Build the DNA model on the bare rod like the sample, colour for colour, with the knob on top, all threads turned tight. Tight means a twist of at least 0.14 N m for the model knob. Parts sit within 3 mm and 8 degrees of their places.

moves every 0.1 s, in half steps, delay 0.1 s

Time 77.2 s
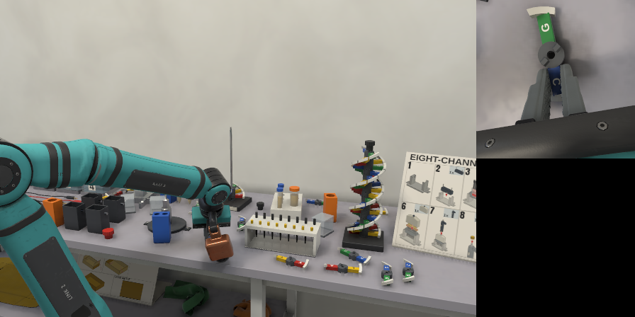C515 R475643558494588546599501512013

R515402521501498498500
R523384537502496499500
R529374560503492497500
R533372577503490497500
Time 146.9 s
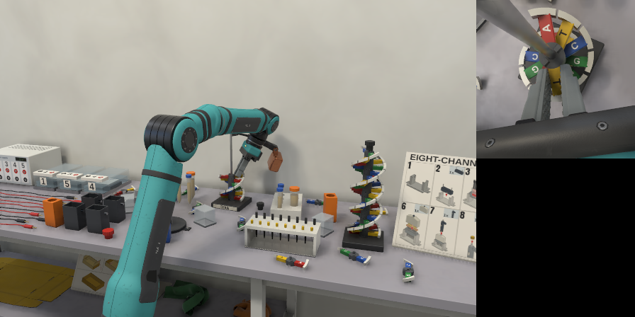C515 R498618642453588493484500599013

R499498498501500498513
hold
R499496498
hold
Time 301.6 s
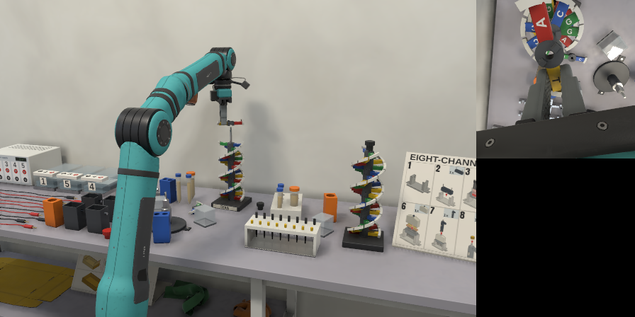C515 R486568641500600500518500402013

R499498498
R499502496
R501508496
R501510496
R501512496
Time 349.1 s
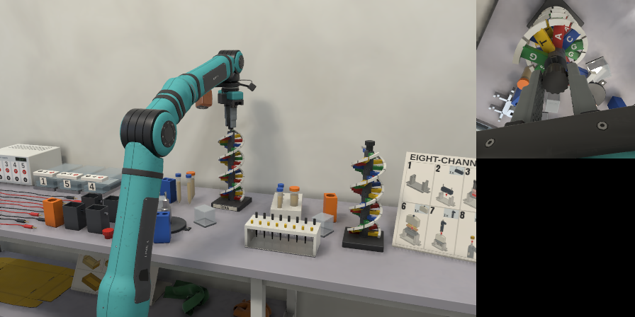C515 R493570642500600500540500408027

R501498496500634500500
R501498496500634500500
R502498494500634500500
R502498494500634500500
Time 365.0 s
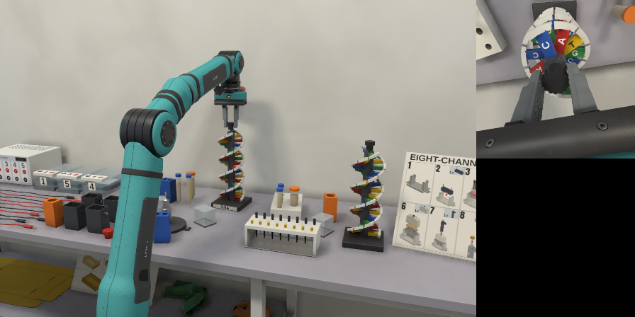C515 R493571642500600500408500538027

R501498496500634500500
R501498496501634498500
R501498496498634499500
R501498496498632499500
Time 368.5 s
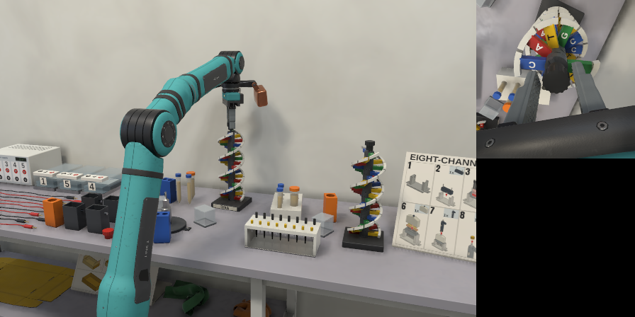C515 R493571642500600500473500596037

R499498498502368501500
R501498496502368501500
R501498496500368500500
R501498498500368500500
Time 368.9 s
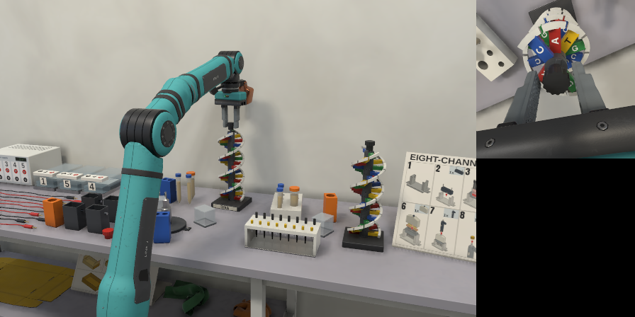C515 R493571641500600500407500538037

R501498498500368500500
R499496496502368501500
R501496496499368502500
R501496496499368502500
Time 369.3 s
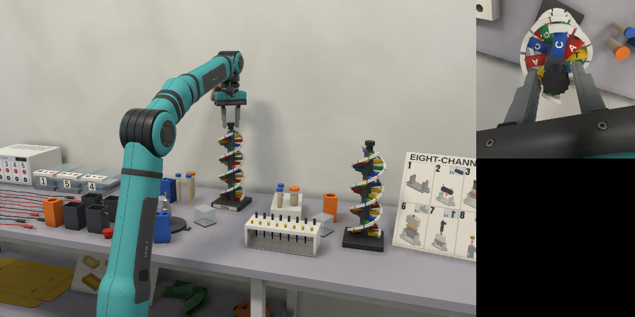C515 R493571641500600500405500469037

R501498498499368502500
R499498498500370500500
R499498498500370500500
R501498498500368500500
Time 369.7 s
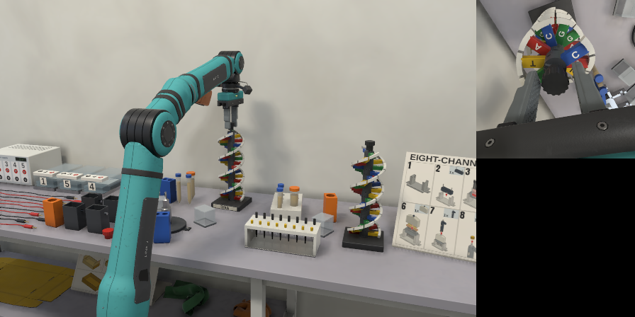C515 R493571641500600500456500410037

R501498498499368502500
R501496496500368500500
R499496498500368500500
R499496498500388500500
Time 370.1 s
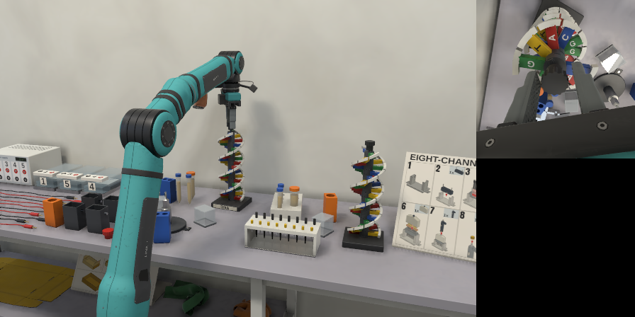C515 R493571641500600500535500406037

R501498498500430500500
hold
hold
hold
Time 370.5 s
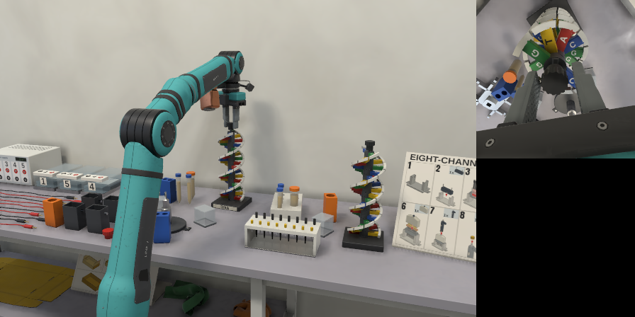C515 R493571642500600500569500428037

hold
R499498498500500500487
hold
hold
hold
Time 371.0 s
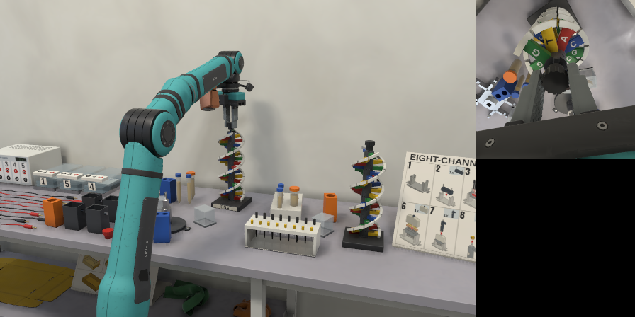C515 R493571642500600500569500428027

R501496496500520500500
R501496496500562500500
R501498496500604500500
R501498496500628500500
R501496496500634500500
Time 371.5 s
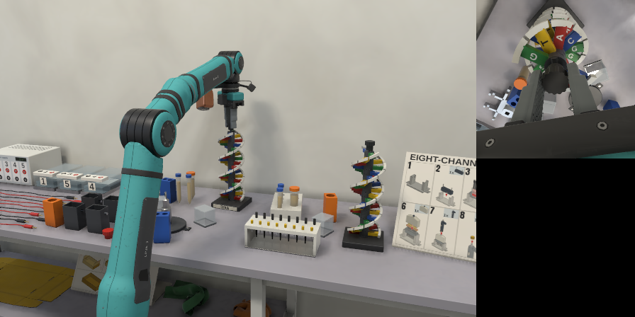C515 R493571642500600500545500411027

R501496496500634500500
R501498496500632500500
R501498496500632500500
R501498496500632500500
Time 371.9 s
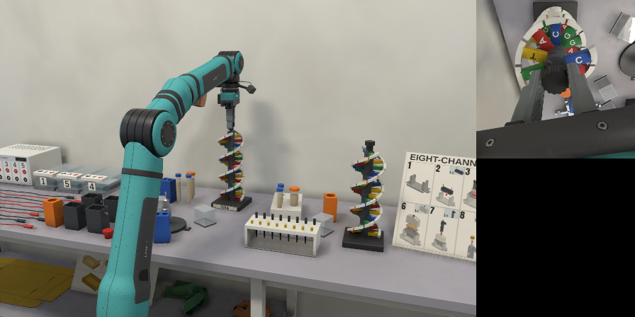C515 R493571642500600500467500406027

R501498496500634500500
R502496494500634500500
R502496494500634500500
R502498494500632500500
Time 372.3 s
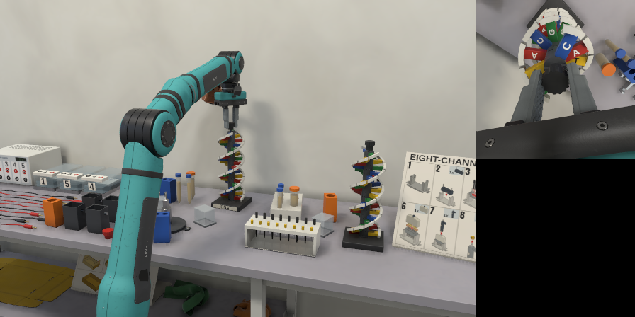C515 R493571642500600500405500468027

R501498496500632500500
R501498496500632500500
R501498496500632500500
R501496496500632500500
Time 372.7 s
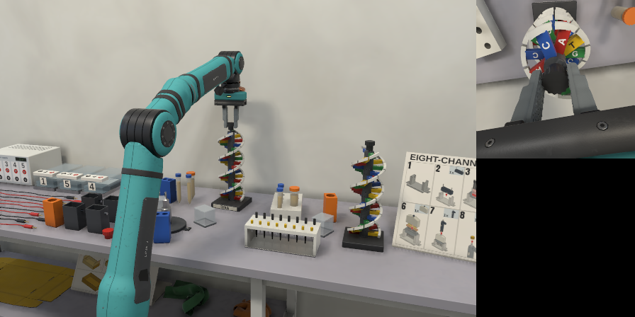C515 R493571642500600500411500546027

R501496496498632499500
R501496496498632499500
R501498496500632500500
R501498496500632500500
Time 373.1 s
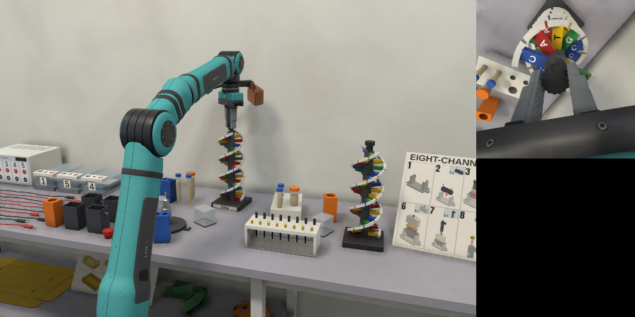C515 R493571642500600500462500593027

R501498496500632500500
R501496496498632499500
R501496496498632499500
R501496496498632499500
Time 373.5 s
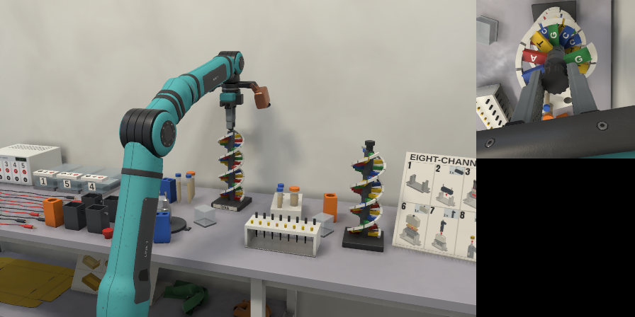C515 R493571642500600500541500591027

R501496496500632500500
R501498496500632500500
R501498496500622500500
R501496496498584499500
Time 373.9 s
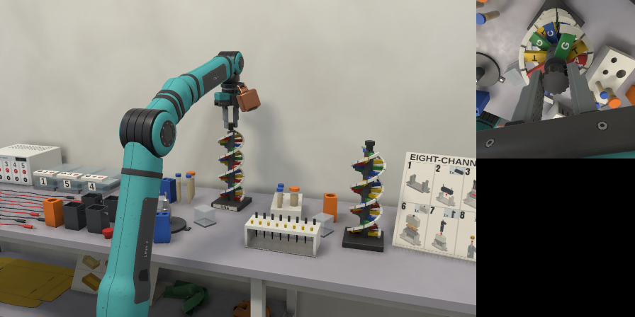C515 R493571642500600501594500534027

hold
hold
R501496496500500500500
hold
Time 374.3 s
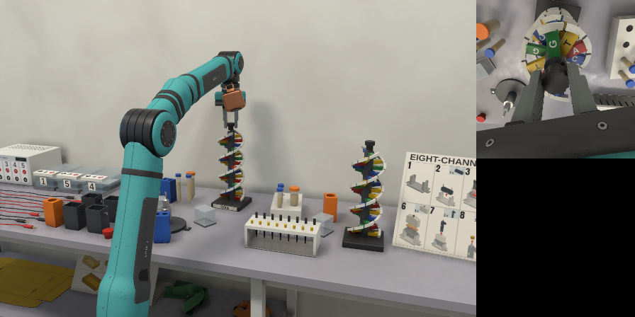C515 R493571642500600500600500497027

R501496496500500500510
hold
hold
hold
R499498498500490500500
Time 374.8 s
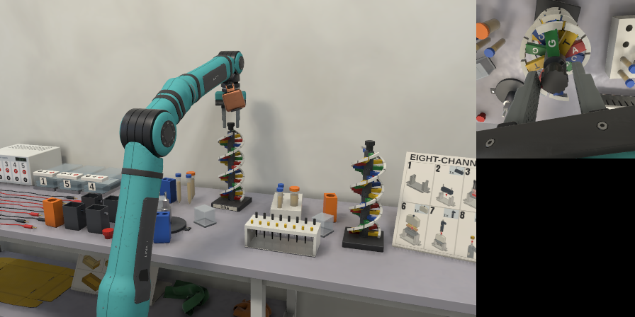C515 R493571642500600500600500497037

R499498498500450500500
R499498496500408500500
R501498496500380500500
R501498496500372500500
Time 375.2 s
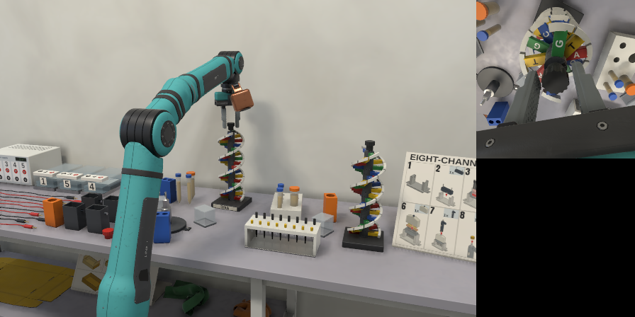C515 R493571641500600500592500540037

R501498498502370501500
R499498498502368501500
R499496498502370501500
R499496498500370500500
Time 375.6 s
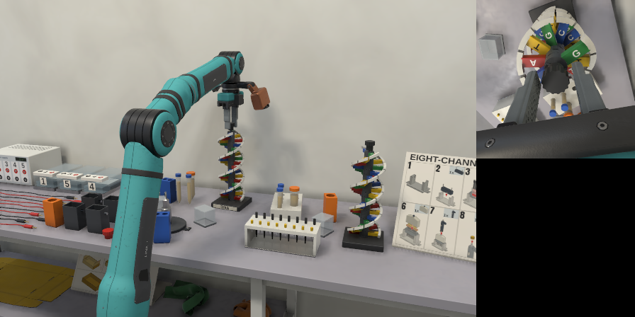C515 R493571641500600500545500589037

R501496498500370500500
R501498496500370500500
R501498496502370501500
R499498496502370501500
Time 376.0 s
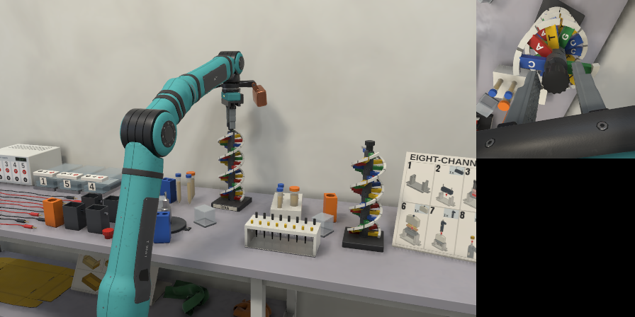C515 R493571641500600499459500591037

R499498498502370501500
R501496498500370500500
R501496498500370500500
R501496496500370500500
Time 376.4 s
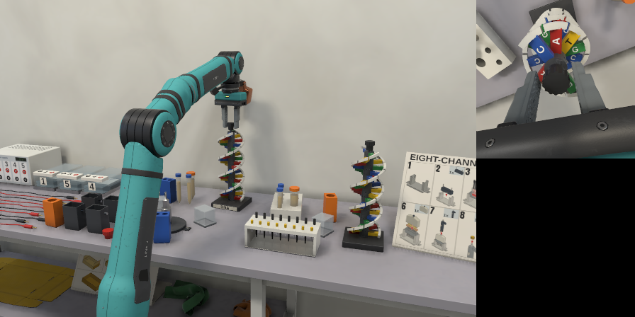C515 R493571642500600499406500534037

R499498496502368501500
R499498496502368501500
R501498498499370502500
R501498498499380502500
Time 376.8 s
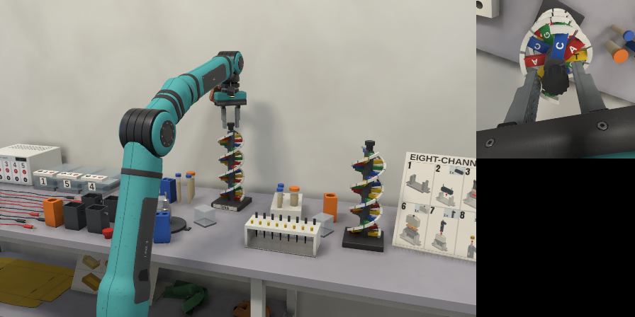C515 R493571641500600500406500465037

R502498499499418502500
hold
hold
hold
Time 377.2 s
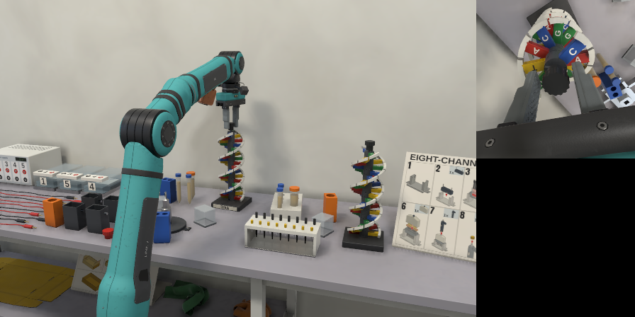C515 R493571641500600500432500427037

R499498498
hold
hold
R497496497
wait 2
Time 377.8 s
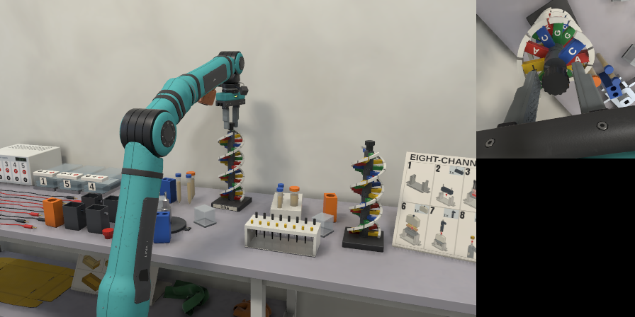C515 R493571641500600500431500427037

hold
R501498498500500500485
hold
R499498498500504500500
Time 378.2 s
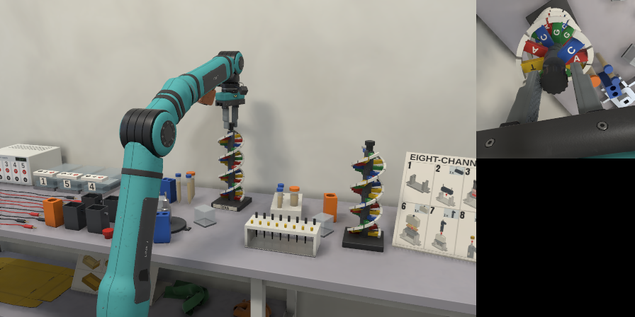C515 R492571642500600500431500427027

R499498496501530498500
R499498496501562498500
R499498496501586498500
R499498496500594500500
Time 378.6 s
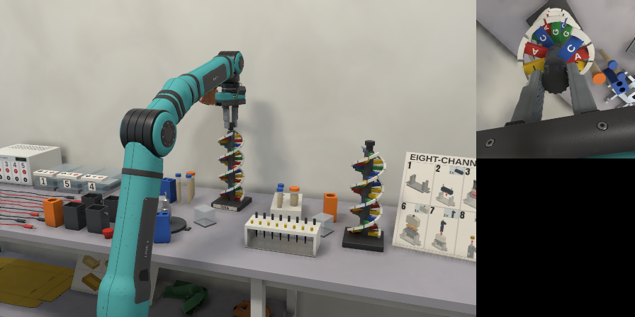C515 R493571642500600500421500438027

R499498496500594500500
R499498496501594498500
R497498495501594498500
R497498495500594500500
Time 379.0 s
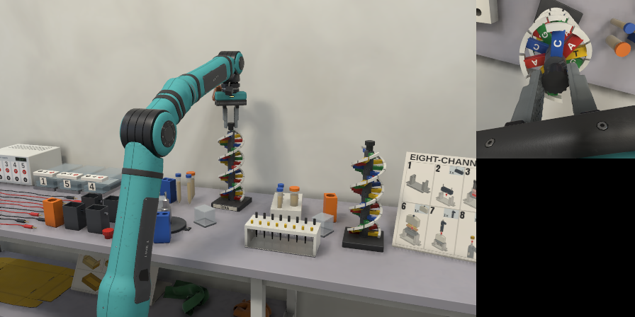C515 R493571642500600500400500490027

R499498496500594500500
R499498498498594499500
R499498498498594499500
R499498498498590499500
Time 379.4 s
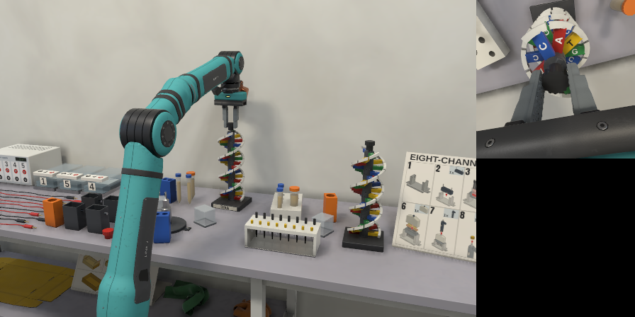C515 R493571642500600500411499545027

R497498495500574500500
R499498498500476500500
hold
hold
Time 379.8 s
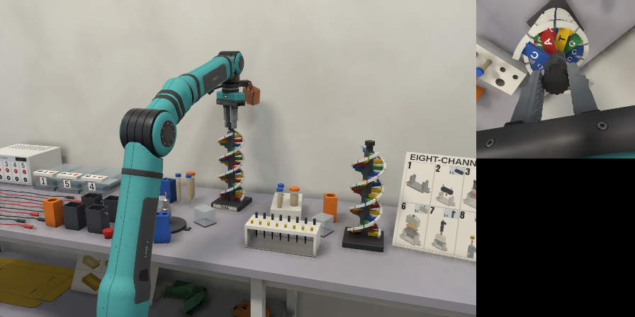C515 R492571641500600500428500570027

hold
hold
R500496500500510500500
R500496500500520500500
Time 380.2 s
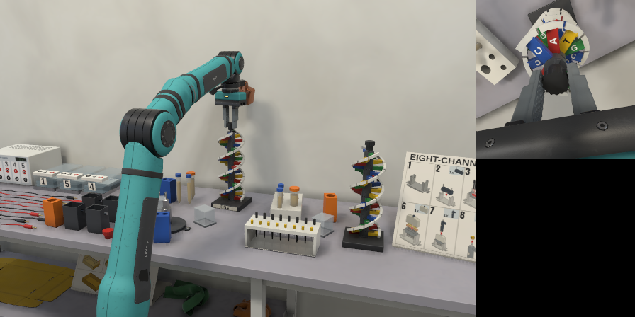C515 R493571641500600500420500560027

R500496500501530498500
R500496500502534499500
R500496500502534499500
R500496500500534500500
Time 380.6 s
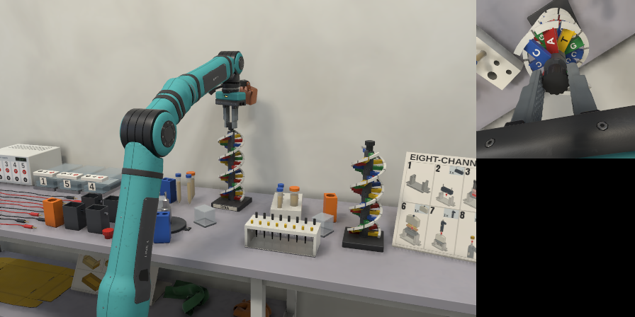C515 R493571642500600500429500570027

R500496500500524500500
hold
hold
hold
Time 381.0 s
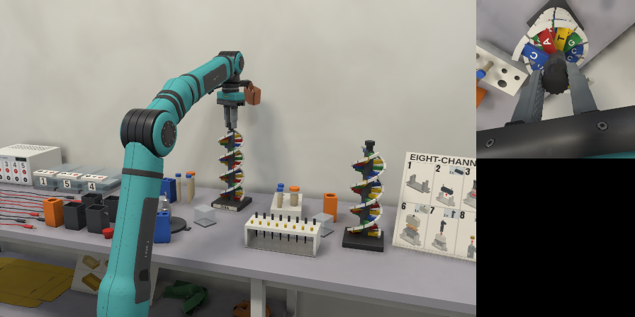C515 R493571642500600500440500580027

R499498498500500500500
hold
hold
hold
R501496498500500500528
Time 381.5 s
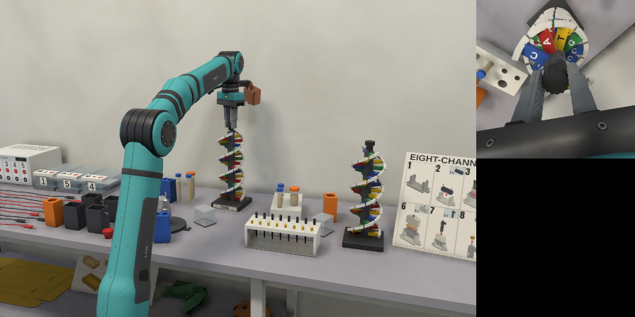C515 R493571642500600500440500580027

hold
hold
hold
hold
R499490498500502500500
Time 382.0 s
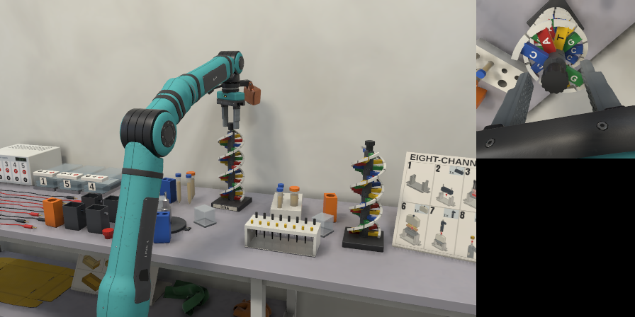C515 R493571642500600500440500580055

R499478498
R491462495
R480448488
R457444476502496501500
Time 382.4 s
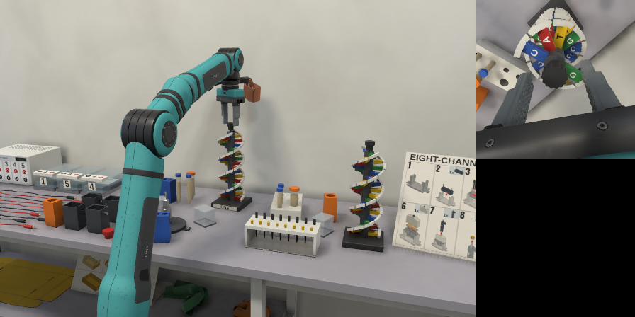C515 R492567642500600500440500580055

R431448463502490501500
R402462448500486500500
R382478439500484500500
R381490436500484500500
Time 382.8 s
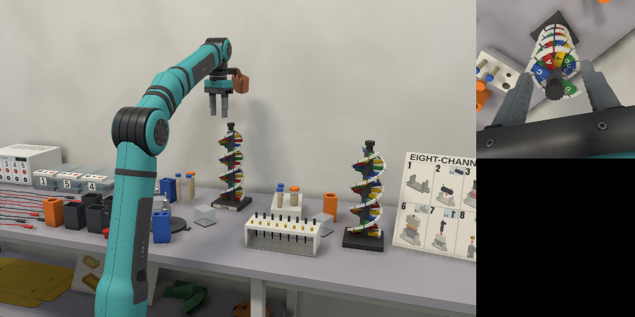C515 R479559635500600500436500577055

R388494438500484500500
R414496450500488500500
R439498465500492500500
R468498479
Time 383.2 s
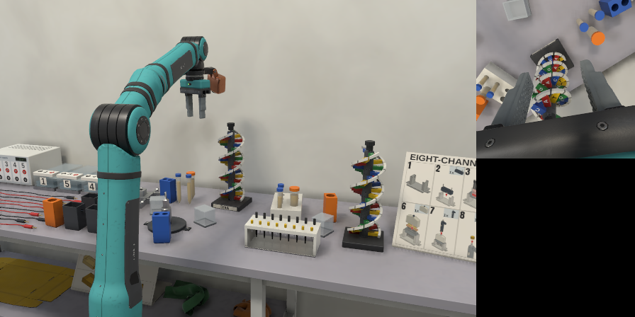C515 R461559626501600500429500571055

R486498490499498502500
hold
hold
R501496496
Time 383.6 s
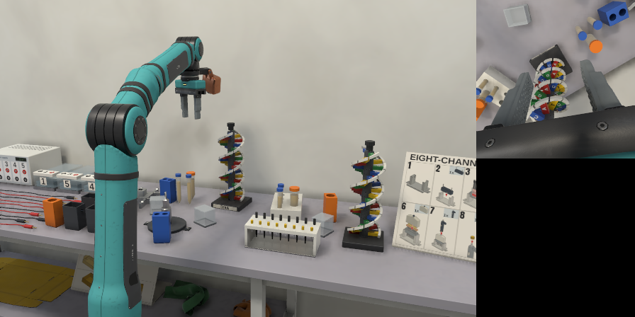C515 R458559625500600500428500570055

hold
hold
hold
R503496497
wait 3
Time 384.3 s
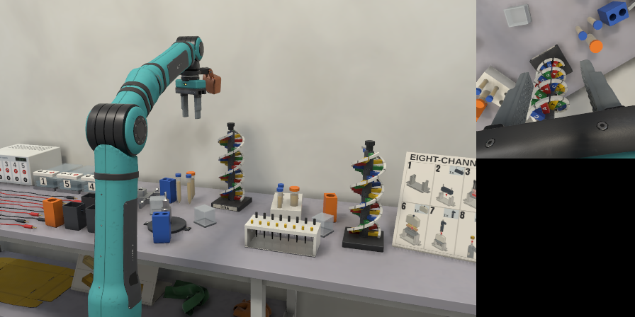C515 R458559624500600500428500570055

hold
hold
hold
hold
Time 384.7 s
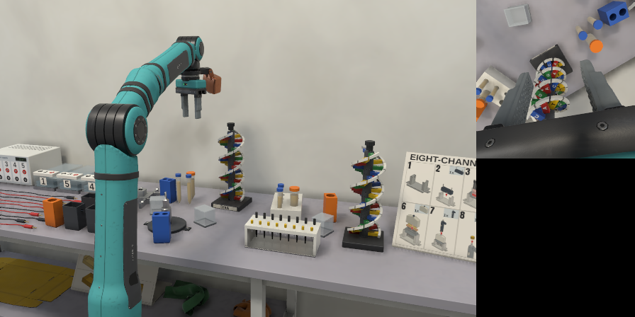C515 R458559624500600500428500570055

hold
hold
hold
hold
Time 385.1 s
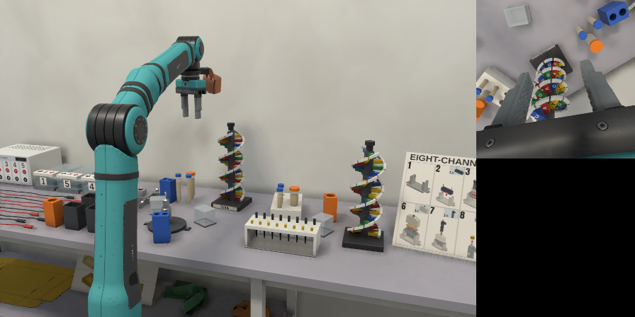C515 R458559624500600500428500570055

done
